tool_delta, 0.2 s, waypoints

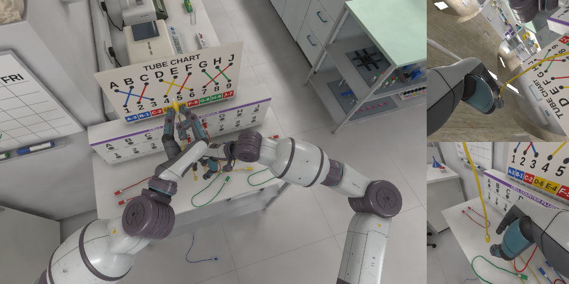R -47 921 326, -27 90 -35, -76 2 65, 17, tips 21 32 154, 23 84 154, 8 54 93. L -85 520 333, -29 -16 94, -96 6 -28, 0, tips 21 -43 153, 25 -72 155, 9 -56 81. Base. Camera 2002, 0 90 44, 100 0 0

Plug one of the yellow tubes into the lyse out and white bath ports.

R505500504499498499500t500500500i500500500m500500500 L500500500500500500499t501493498i501506498m500500500 B500500500
